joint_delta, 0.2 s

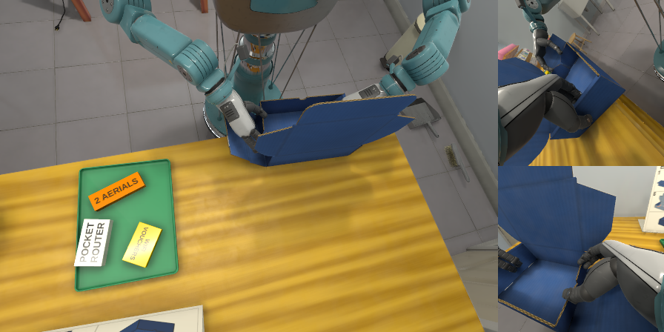R joints 13 36 -21 117 46 -53 52, 462 -132 895, 1 71 -70, 100 -6 -5, 61, tips 19 10 125, 22 86 125, 4 88 125. L joints 48 37 -54 100 72 -63 -53, 473 106 862, 24 -1 -97, 5 100 1, 27, tips 15 -30 123, 21 -73 125, 4 -72 124. Torso joints 318. Base. Camera 719 -303 1449, -28 19 -94, 23 97 12

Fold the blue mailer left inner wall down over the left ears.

R499499497495499500497504t496496500i499501500m500500500 L497498500494503504493479t501485496i500509498m500504499 B500500500
